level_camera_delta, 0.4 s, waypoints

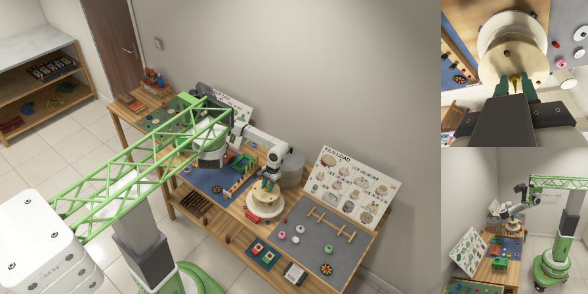R 195 1337 1020, -17 97 -18, 72 0 -69, 31. Base. Camera 2305, -3 71 71, 100 4 0

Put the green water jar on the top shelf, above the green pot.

R500473500500499501500 B500500500
